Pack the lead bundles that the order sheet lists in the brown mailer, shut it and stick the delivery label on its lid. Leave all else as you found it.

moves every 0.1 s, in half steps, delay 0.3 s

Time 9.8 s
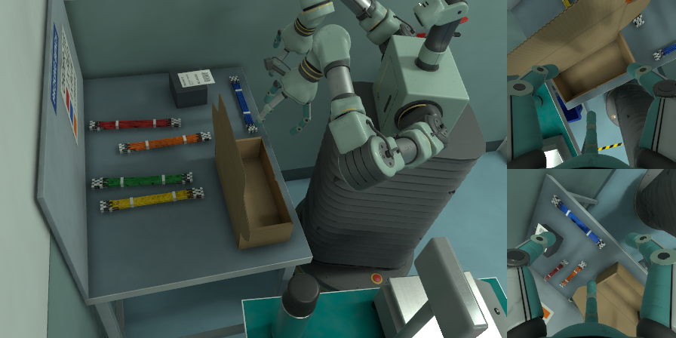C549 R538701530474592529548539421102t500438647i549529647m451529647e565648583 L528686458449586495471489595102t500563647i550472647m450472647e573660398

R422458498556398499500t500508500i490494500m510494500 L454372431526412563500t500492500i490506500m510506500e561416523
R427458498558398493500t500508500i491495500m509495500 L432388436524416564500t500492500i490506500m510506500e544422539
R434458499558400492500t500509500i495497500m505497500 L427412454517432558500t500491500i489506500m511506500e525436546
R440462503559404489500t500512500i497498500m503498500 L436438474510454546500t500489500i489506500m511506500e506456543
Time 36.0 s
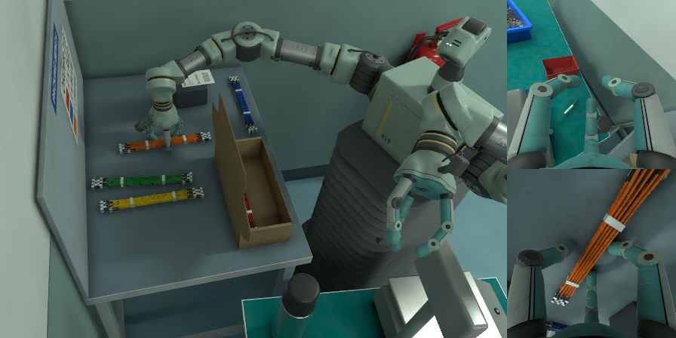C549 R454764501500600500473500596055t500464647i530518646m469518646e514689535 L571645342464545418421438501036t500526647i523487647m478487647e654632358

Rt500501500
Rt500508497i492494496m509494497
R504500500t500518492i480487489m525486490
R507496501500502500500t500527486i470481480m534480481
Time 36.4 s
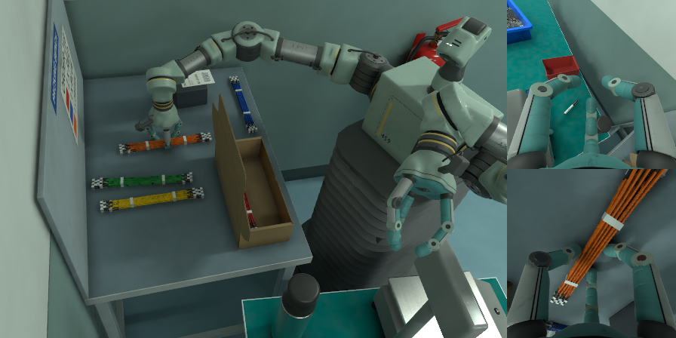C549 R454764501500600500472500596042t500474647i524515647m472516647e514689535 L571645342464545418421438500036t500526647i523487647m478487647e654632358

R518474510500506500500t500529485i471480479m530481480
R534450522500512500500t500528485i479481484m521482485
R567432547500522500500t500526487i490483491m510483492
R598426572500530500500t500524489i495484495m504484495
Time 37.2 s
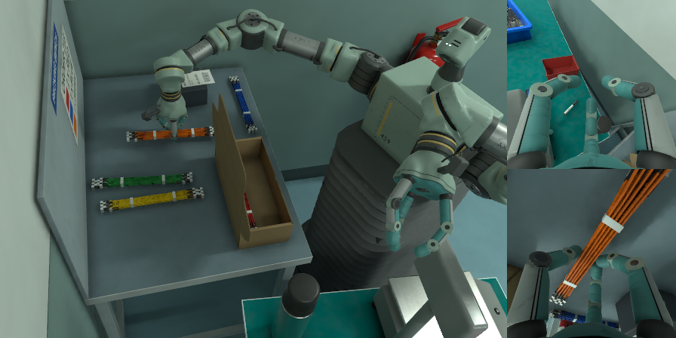C549 R464755509500600500484500599020t500475647i506513641m493513641e521683554 L571645342464545418421438500036t500526647i523487647m478487647e654632358

R641402544500560500500i507488500m494489500
R644408508499572498500t500519492i505487499m495488499
R645428461499582498500t500520492
R641452423501588497500
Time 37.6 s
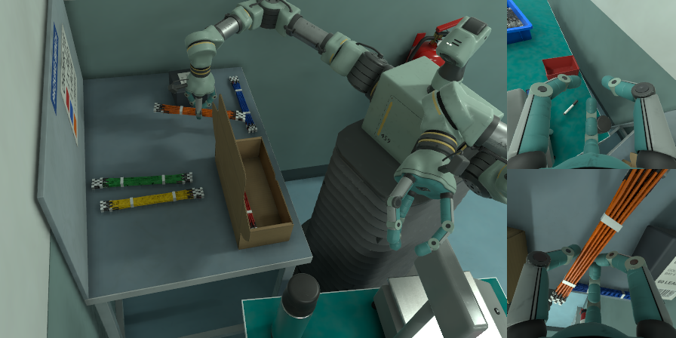C549 R485742523499600500508500600020t500473647i508512641m492511641e536683576 L571645342464545418421438501036t500526647i523487647m478487647e653632357

R632474390501586497500e469466461
R620490367501584497500i506487499m494487499e446452428
R601496349499578498500m493488500e428442394
R584500335499572498500i507487500m492488500e416442362
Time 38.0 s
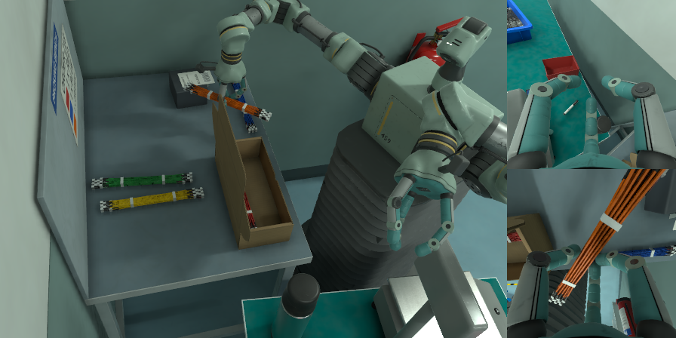C549 R507732517499600499549501587020t500473647i508511642m492511641e538683578 L571645342464545418421438500036t500526647i523487647m478487647e653632357

R564500326499562498500
R550502319499556498500
R535504315497550499500
R525508317497544499500t500519492i508488500m493489500
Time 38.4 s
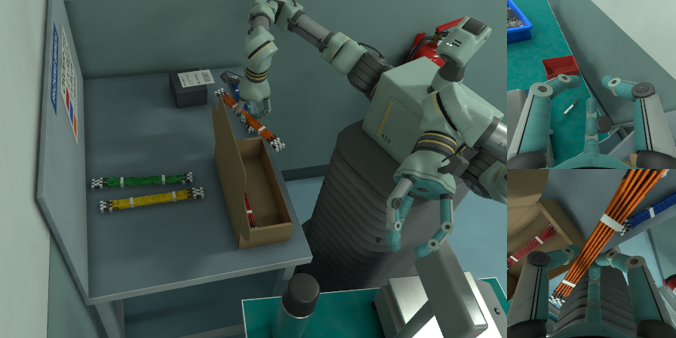C549 R522731494499600501581501559021t500473647i508511642m491511642e526674560 L571645342464545418421438500036t500526647i523487647m478487647e653632358

R517514339497536499500
R511520370497530499500
R507524413497520499500
R503522453497514499500
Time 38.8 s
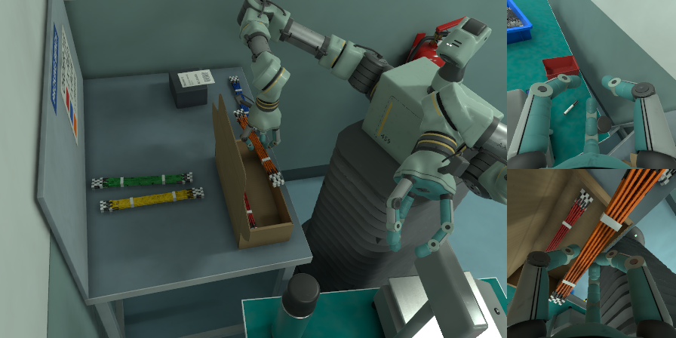C549 R527733466499600501593500536021t500472647i508511642m490511642e516671532 L571645341464545418421438500036t500526647i523487647m478487647e653632358

R502516479
hold
hold
hold
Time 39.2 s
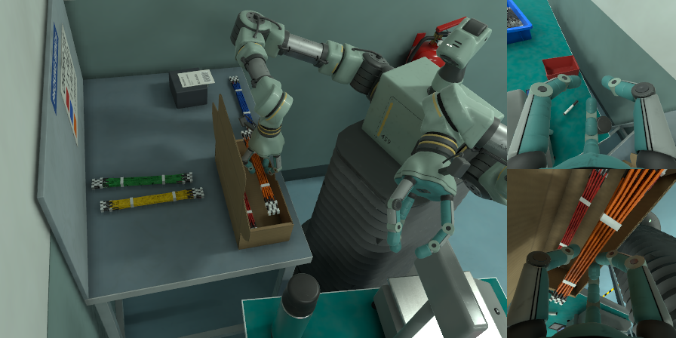C549 R527736452500600501597500525021t500472647i509511642m490511642e514673521 L571645341464545418421438500036t500526647i523487647m478487647e654632358

hold
hold
hold
R501498502
hold
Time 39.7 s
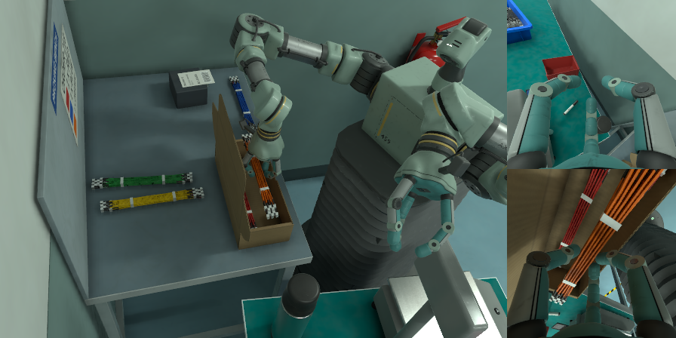C549 R527737451500600500597500524021t500472647i509511642m490511642e514674520 L571645341464545418421438500036t500526647i523487647m478487647e654632358

hold
R500524504500492500500
R501552508500486500500
R502586510500484500500
R503604507501486502500e490556492
R507604506
R508592503
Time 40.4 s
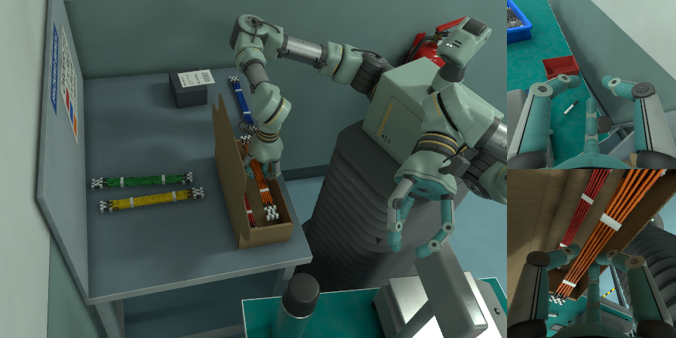C549 R527742452500600500596500528021t500472647i509511642m490511642e513677521 L571645341464545418421438500036t500526647i523487647m478487647e654632358

R508568503498498501500t500518493i497493497m503493497
R505546502
hold
hold
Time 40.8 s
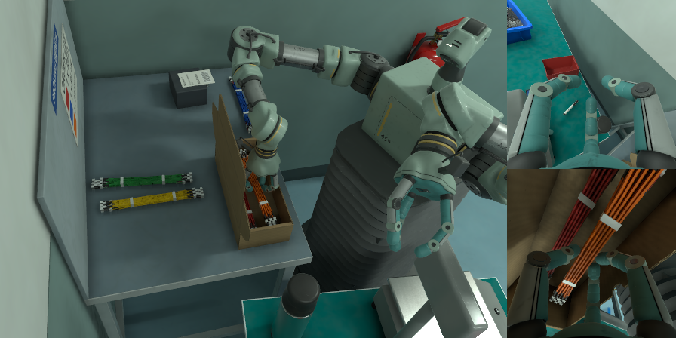C549 R528758453500600501595500533021t500473647i509511642m490511642e512686519 L571645341464545418421438500036t500526647i523487647m478487647e654632358

Rt500516494i500491498m501492498
R501498502t500515494m500492498
Ri501492498
Rm499493498
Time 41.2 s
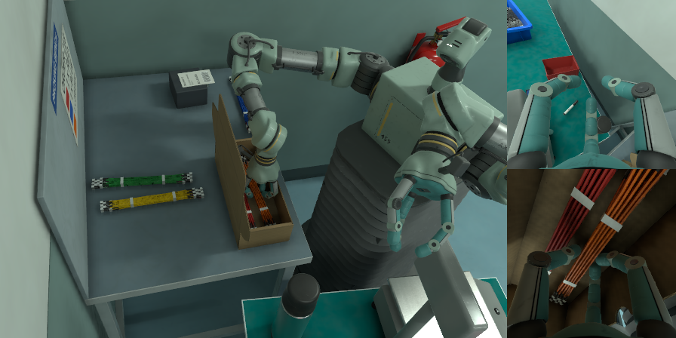C549 R528763453500600500594500533021t500473647i508512642m491512642e512688519 L571645341464545418421438500036t500526647i523487647m478487647e654632358

R503498501t500511496i500496499m500496499
Rt500504499i500498500m500498500
R503500501t500499500i501500500m499500500
R502496499t500498500i502501501m498501501
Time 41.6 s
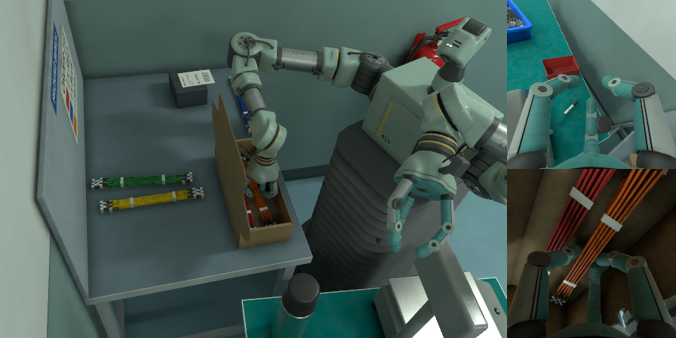C549 R528763453500600500594500533021t500473647i508512641m491512641e512688519 L571645341464545418421438500036t500526647i523487647m478487647e654632358

R500490500t500497499i503501500m497501500
R500466500t500496500i504502501m496502501
R498436501t500490499i517505503m483506503
R498404501i518504504m481505504
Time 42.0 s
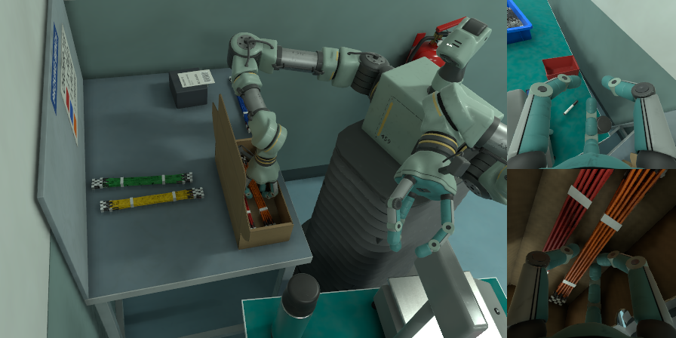C549 R528763453500600500594500533026t500471647i509514642m489513642e512688519 L571645341464545418421438500036t500526647i523487647m478487647e654632358

R495382502t500497500i515503503m486504503
R494370511i508501502m492502502
R493370527t500502500i504501501m497500501
R493392571i503500500
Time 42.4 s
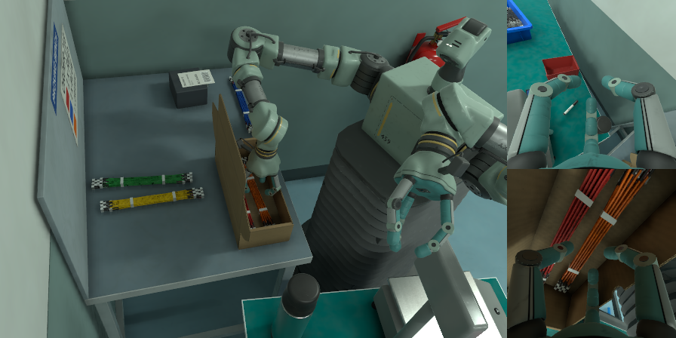C549 R527751453499600500594501533052t500462647i526517646m472518646e513681521 L571645341464545418421438500036t500526647i523487647m478487647e654632358

R491418616502502499500
R490446654i501500500
R489466670
R489478674500502500500
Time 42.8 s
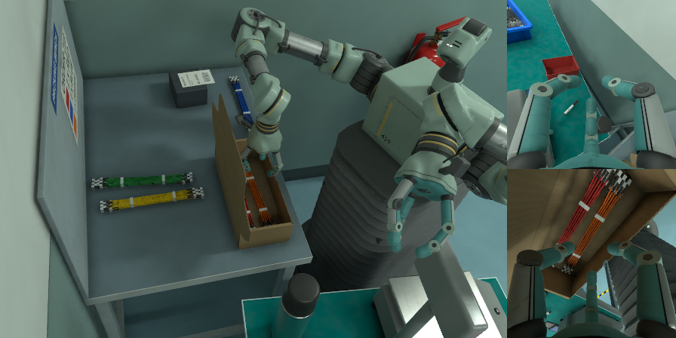C549 R526733461499600500595501533055t500464647i531518646m469518647e516671531 L571645341464545418421438500036t500526647i523487647m478487647e654632358

R489484674500502500500
R489490674
R488496672502504499500
R486508673
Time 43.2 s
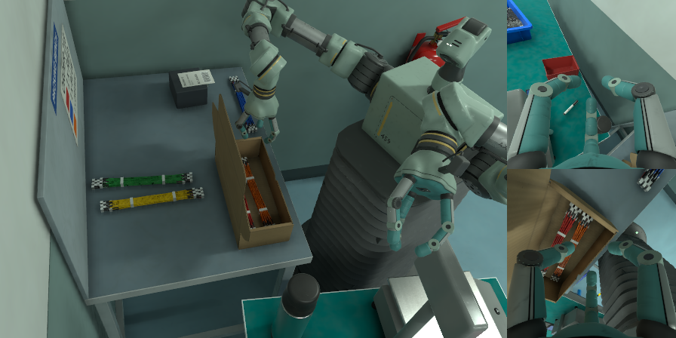C549 R523729488499600499595501531056t500464647i531518647m469518647e525674558 L571645342464545418421438501036t500526647i523487647m478487647e653632358

R483516672502506499500
R481526673
R481532671503506501500
R483540666503506501500
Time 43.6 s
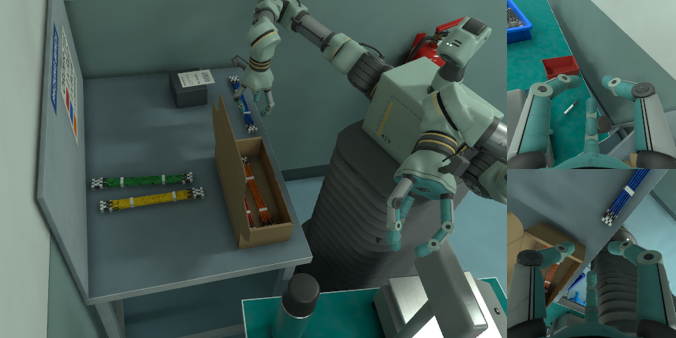C549 R521729515500600499595501530056t500464647i531518647m469518647e541685581 L571645342464545418421438501036t500526647i523487647m478487647e653632358

R484546659503506501500
R488550635e589540546
R490550605504504500500e570518534
R495542566
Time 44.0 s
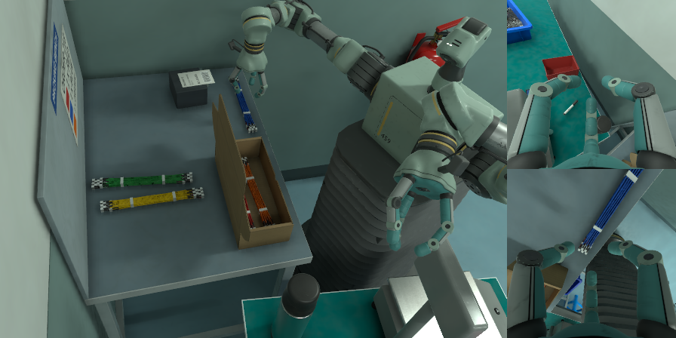C549 R518735541500600499596501527056t500464647i531518647m469518647e558701594 L571645342464545418421438501036t500526647i523487647m478487647e653632357

R497532537503502501500
hold
R501508506
hold
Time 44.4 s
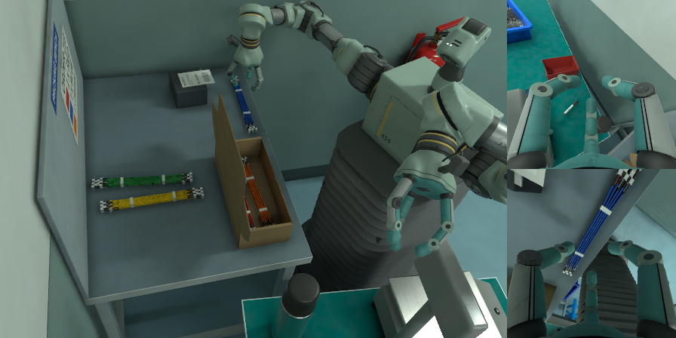C549 R516743554500600500597500526056t500464647i531518647m469518647e567704599 L571645342464545418421438500036t500526647i523487647m478487647e653632357

hold
hold
hold
hold
hold
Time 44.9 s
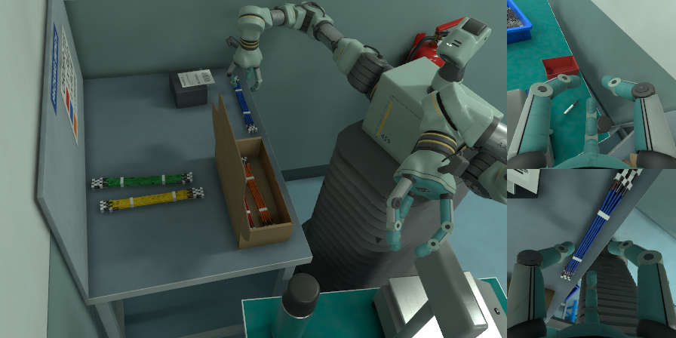C549 R516744555500600500597500525056t500464647i531518647m469518647e568704599 L571645342464545418421438501036t500526647i523487647m478487647e653632358

R504496498
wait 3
R503518497
R502542495
R502570495
R502584495e508530499
R503582497
R501568497
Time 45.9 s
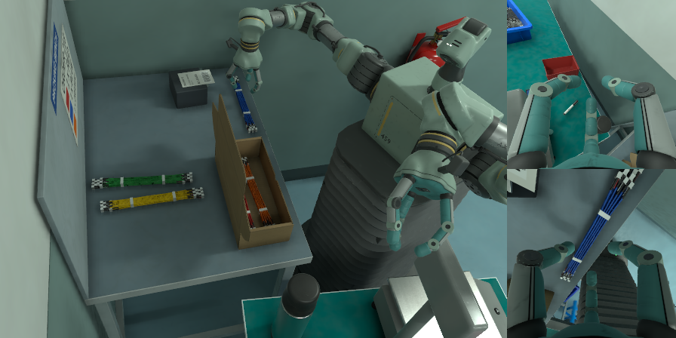C549 R516748555500600500597500525056t500464647i531518647m469518647e569705599 L571645342464545418421438501036t500526647i523487647m478487647e653632358

R502550499
R502532499
hold
R502506499
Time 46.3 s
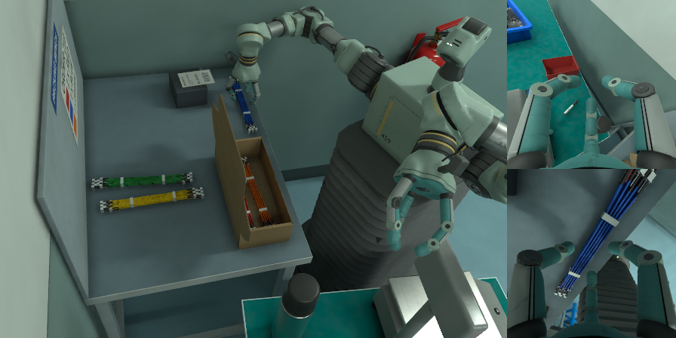C549 R516761554500600500597500525056t500464647i531518647m469518647e570709599 L571645342464545418421438501036t500526647i523487647m478487647e653632357

hold
hold
Rm499500500
hold
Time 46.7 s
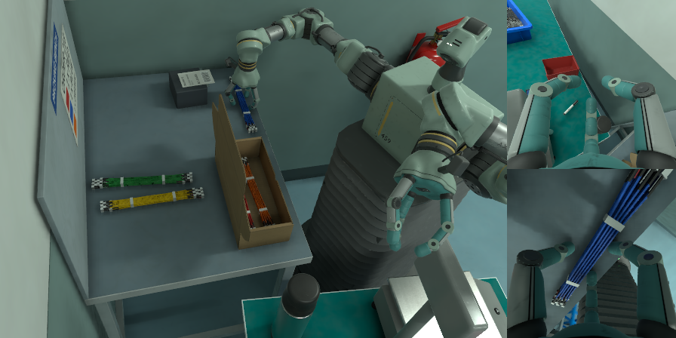C549 R516764554500600500597500525056t500464647i531518647m469518647e570710599 L571645342464545418421438500036t500526647i523487647m478487647e653632357

Rt500504500i497498500m503497500
R503498501t500512500i500499500m510494500
R503500501t500512500m510494500
Rt500502499i495497499m504497499
Rt500507496i483490494m513492494
Rt500518491i471484487m525485486
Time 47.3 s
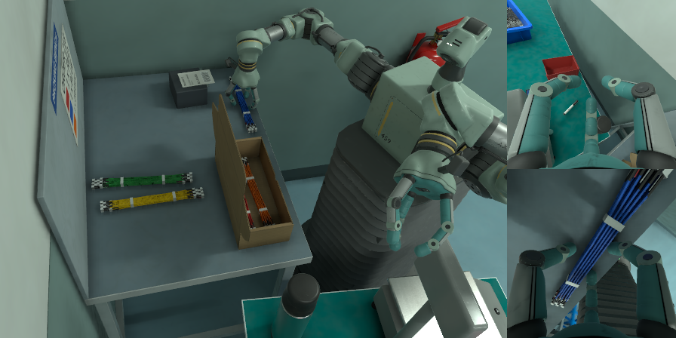C549 R516764554500600500597500525046t500472647i530517647m474516647e570710599 L571645342464545418421438500036t500526647i523487647m478487647e653632357

R502498499t500525487i470482482m529483481
Rt500525487i480484487m520484486
R503492497t500530485i487483491m513482490
R504470489t500527487i485484488m514483488
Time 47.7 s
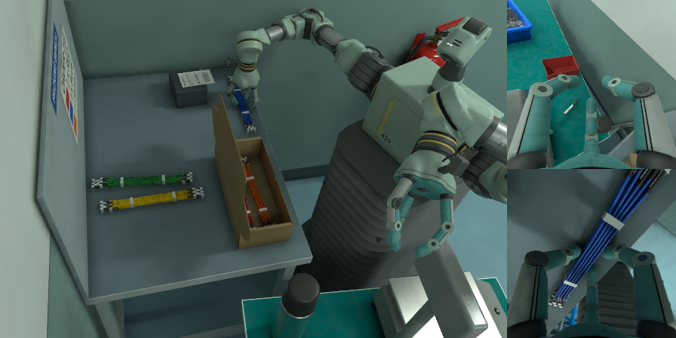C549 R516765554500600500597500525026t500474645i514512642m487512642e571710599 L571645342464545418421438501036t500526647i523487647m478487647e653632357

R507442477
R509412452
R512390424e437462476
R512378400
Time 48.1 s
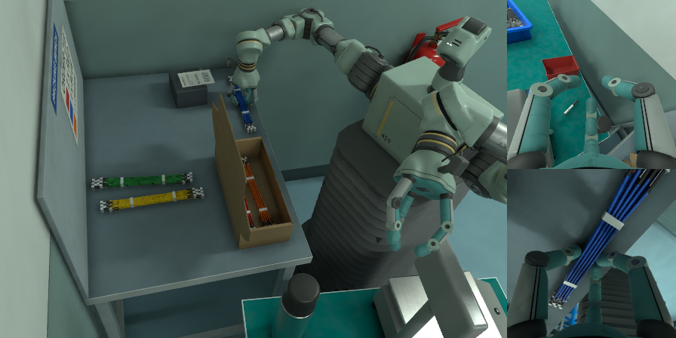C549 R516763554500600500597500525020t500474645i507512640m493512640e570709599 L571645342464545418421438501036t500526647i523487647m478487647e653632357

R512376385
R509382375
R508392367
R509412355
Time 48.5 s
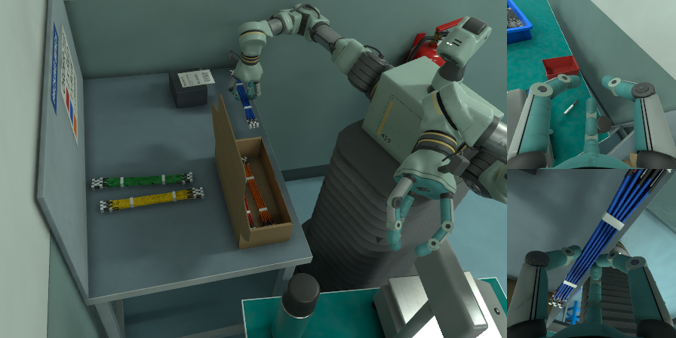C549 R517747542499600500597501525020t500474645i507512640m493512640e559702594 L571645342464545418421438500036t500526647i523487647m478487647e653632357

R512430347
R522456339
R528474334
R532492332e409436361
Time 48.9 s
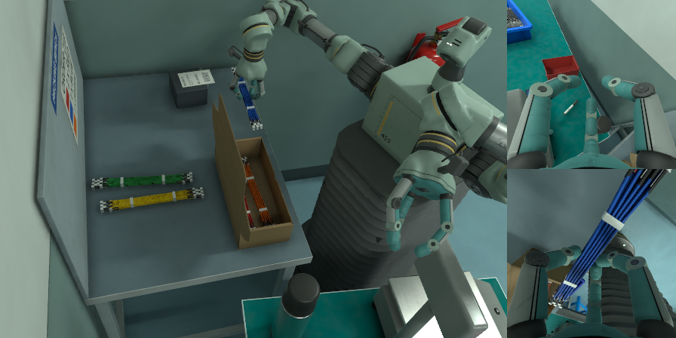C549 R518731521499600501597500525020t500474645i507512640m493512640e542686582 L571645342464545418421438500036t500526647i523487647m478487647e653632357

R534502331497502499500e415450352
R529510331i487483488m514483487e423464339
R526514330e432476335
R521522333
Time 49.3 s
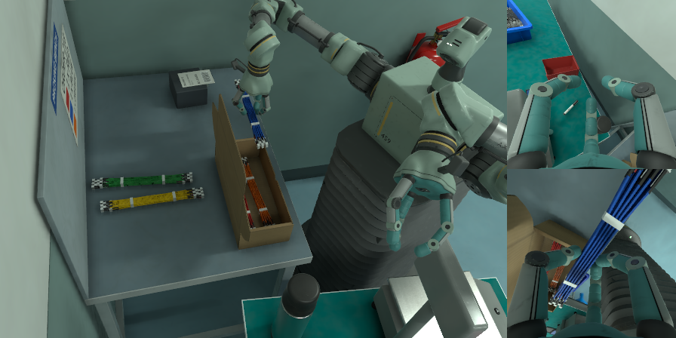C549 R521727495499600501597500525020t500474645i507512640m493512640e527675561 L571645342464545418421438500036t500526647i523487647m478487647e653632358

R518528340
R514534366
R510538397
R506534436
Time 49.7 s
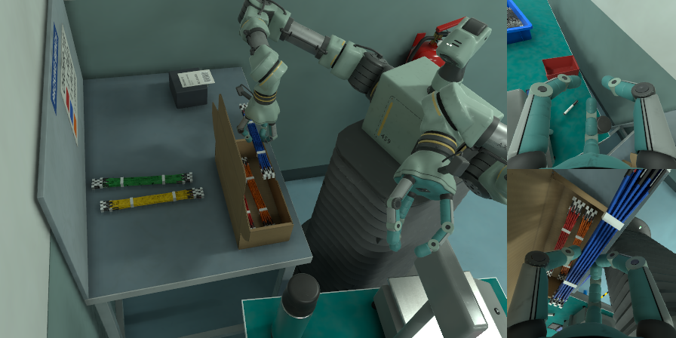C549 R525730469500600501597500524020t500474645i507512640m493512640e517672535 L571645341464545418421438500036t500526647i523487647m478487647e653632358

R504528465
hold
R501508497
hold
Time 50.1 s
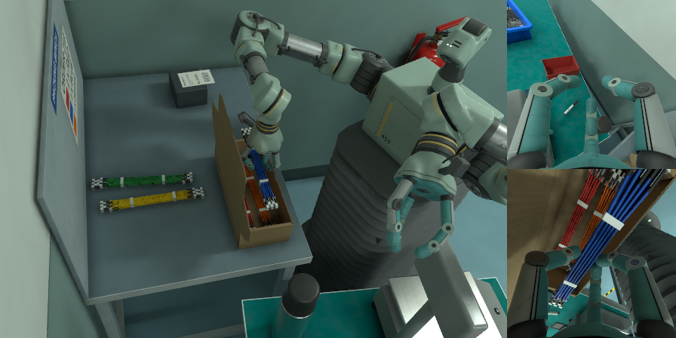C549 R527736453500600501597500524020t500474645i507512640m493512640e514674521 L571645341464545418421438500036t500526647i523487647m478487647e654632358

hold
hold
hold
hold
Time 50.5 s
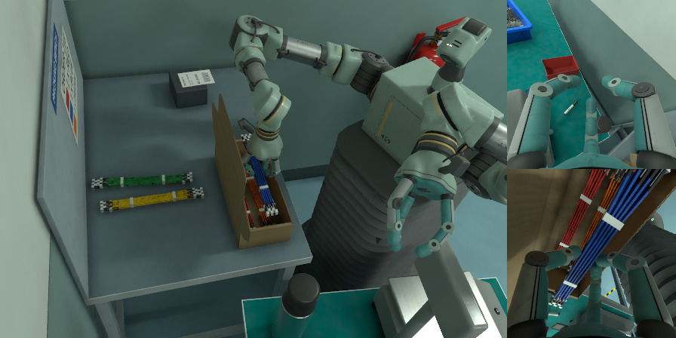C549 R527738452500600500597500524020t500474645i507512640m493512640e514675521 L571645341464545418421438500036t500526647i523487647m478487647e654632358

hold
hold
R502498504
hold
hold
R501496502
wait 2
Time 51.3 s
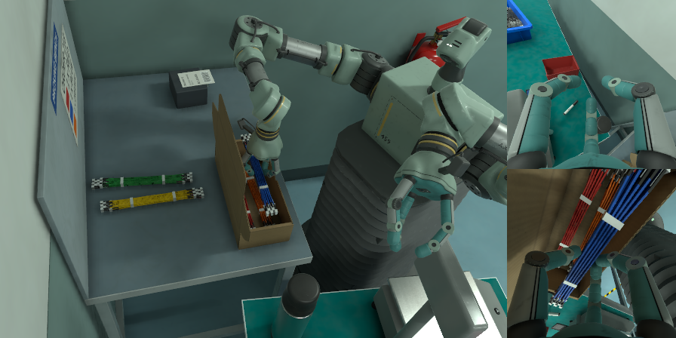C549 R526738452500600500597500524020t500474645i507512640m493512640e514676521 L571645341464545418421438500036t500526647i523487647m478487647e654632358

R502520499500498500500
R502546499
R504576500
R505588502
R505586502
R506572504
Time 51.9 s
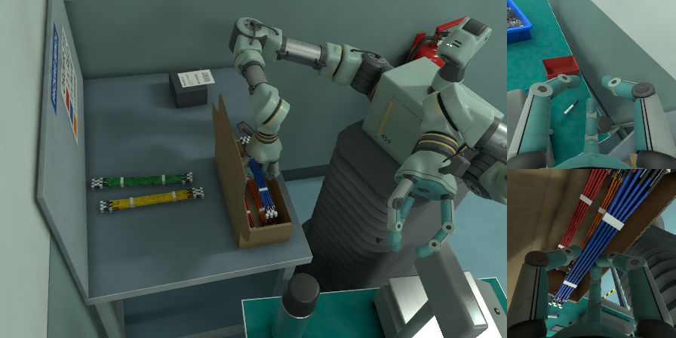C549 R526743452500600500597500525020t500474645i507512640m493512640e513679521 L571645341464545418421438500036t500526647i523487647m478487647e654632358

R505550502i488482488m514482487
R505532502
R504518500i486484487m514483487
R503508501
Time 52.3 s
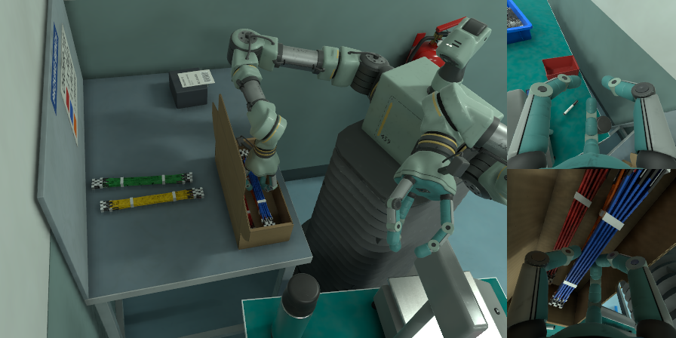C549 R527756452500600500597500525020t500474645i507512640m493512640e512687520 L571645341464545418421438500036t500526647i523487647m478487647e654632358

hold
hold
hold
Rt500521491i488489491m512489491
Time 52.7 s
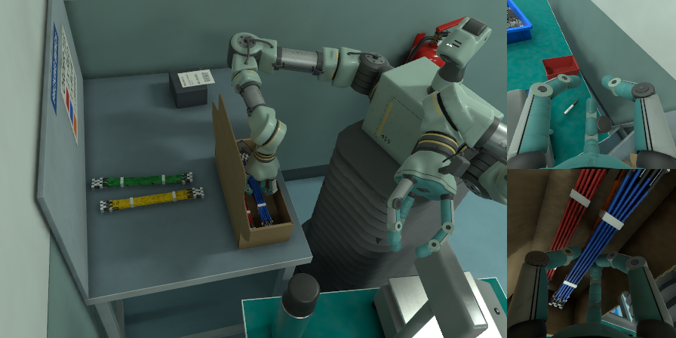C549 R527759452500600500597500525019t500474645i507512640m494512640e512689520 L571645341464545418421438500036t500526647i523487647m478487647e654632358

R503498501t500507498i496496498m504495498
R503496501t500499500i501500500m499500500
R503492501t500498500i502501500m498501500
R500478500t500497499i503501500m497501500
R498460501t500497499i504502500m496502500
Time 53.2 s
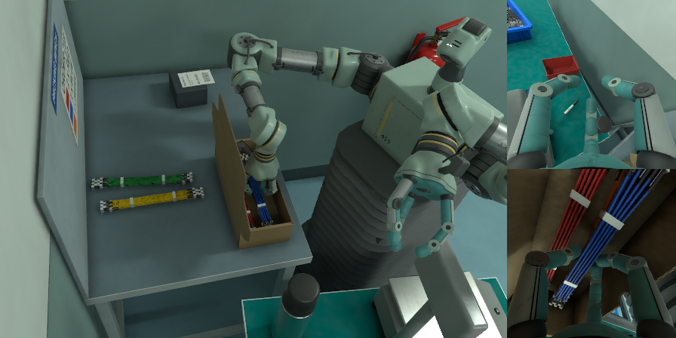C549 R527759452500600500597500525022t500473646i507513641m493513641e512689520 L571645341464545418421438500036t500526647i523487647m478487647e654632358

R498436501t500491501i515505504m484505504
R498414501t500493501i517504505m482504505
R497400499t500497501i516503504m484503504
R498396496i510501502m491501502
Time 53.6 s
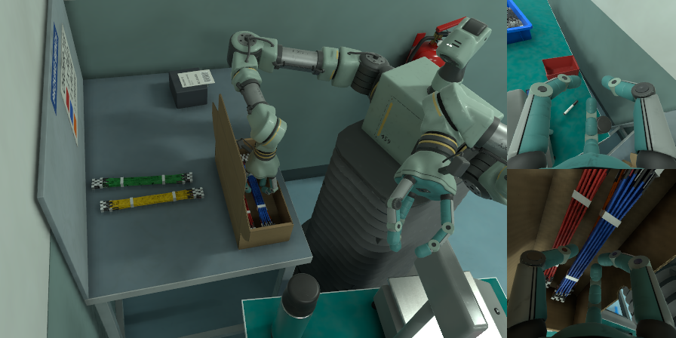C549 R527754452500600500597500525033t500467645i513515642m487515642e512686520 L571645341464545418421438500036t500526647i523487647m478487647e654632358

R513408476490500498500m495501501
R534418454480500494500i503500501m497500501
R560418433468498488500
R580410424461496482500e501492482
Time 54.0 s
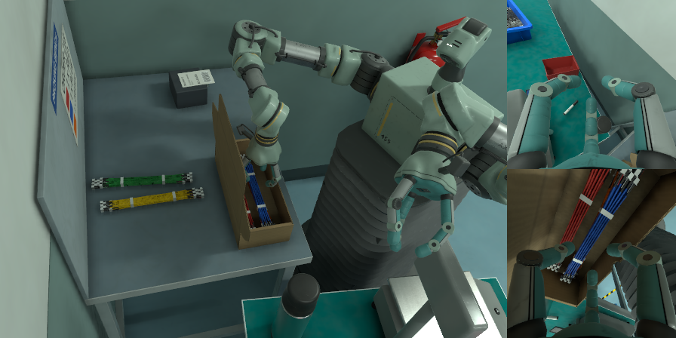C549 R527739451500600499597500525053t500464646i529518646m471518646e513677520 L571645341464545418421438500036t500526647i523487647m478487647e654632358

R588396423457488482500
R584386425455478483500
R572378426455460492500
R558378424456444505500
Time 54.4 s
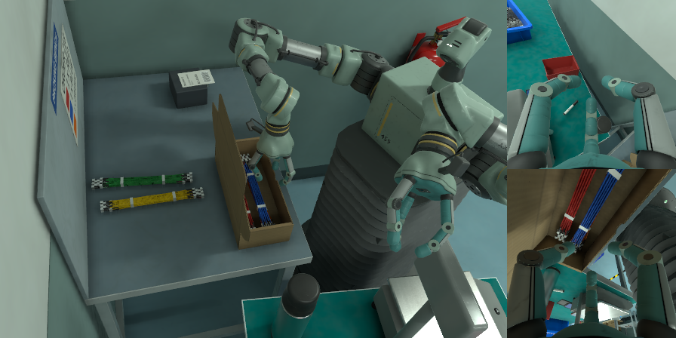C549 R537726439507598481596498527055t500464646i531518647m469518647e514675518 L571645341464545418421438500036t500526647i523487647m478487647e654632358

R551398413461428524500
R557424402469420543500
R580462396478424554500
R603490398484438558500
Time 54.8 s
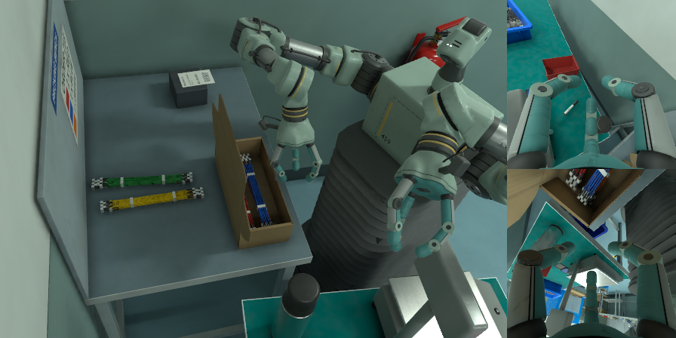C549 R547707426515591461586507551055t500464646i531518647m469518647e515671512 L571645341464545418421438500036t500526647i523487647m478487647e654632358

R606508419490456546500
R592512445491470535500
R558510472
hold
